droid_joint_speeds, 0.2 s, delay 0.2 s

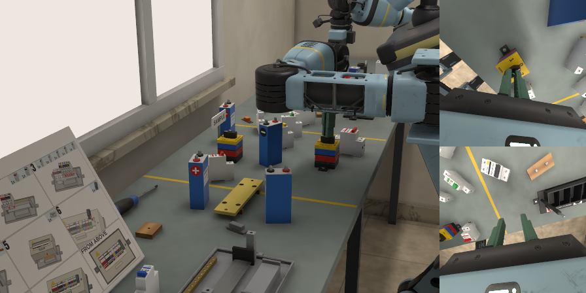R joints 127 80 -82 118 -78 106 -136, 387 -410 1063, 0 1 -100, -8 -100 -1, 33. L joints 114 5 -87 111 -90 93 -31, 339 -51 957, 1 0 -100, 68 -74 0, 8. Torso joints 420. Base. Camera 23 1484 1470, 36 -87 -34, -93 -38 -2

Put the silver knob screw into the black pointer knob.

[0.00, 0.00, 0.00, 0.00, 0.00, 0.00, 0.00, 0.70, 0.00, -0.01, 0.00, -0.01, 0.00, 0.01, -1.95, 1.00, 0.000, 0.000, 0.000, 0.00]
